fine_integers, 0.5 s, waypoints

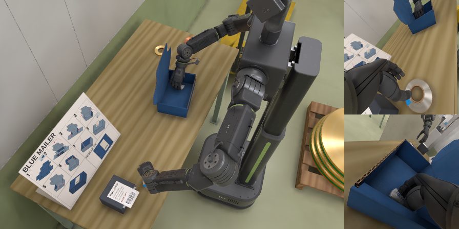R 415 -83 16, 0 0 -100, 3 100 0, 19, tips 12 21 105, 18 52 106, 3 52 106, -12 52 103, -25 54 93. L 364 473 76, -1 -7 -100, -71 70 -4, 38, tips 13 -14 104, 18 -64 106, 3 -65 105, -10 -65 102, -23 -67 92. Base. Camera 113 932 1328, 18 -52 -83, -94 -33 1
41521,-8328,1594,541,31396,-2,1856,1153,2080,10506,1785,5226,10622,339,5165,10608,-1155,5215,10310,-2534,5417,9332,36428,47306,7621,11954,-28667,888,3775,1273,-1413,10439,1785,-6424,10564,343,-6473,10546,-1011,-6540,10214,-2286,-6672,9175,0,0,0

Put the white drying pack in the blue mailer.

41522,-8349,1474,560,31414,-22,4621,1326,1078,10383,1778,6954,10440,332,6700,10453,-1046,6521,10227,-2296,6646,9144,36427,47325,7626,11957,-28671,881,3765,1303,-1436,10451,1782,-6428,10561,345,-6478,10543,-1010,-6555,10216,-2292,-6686,9175,1,6,3
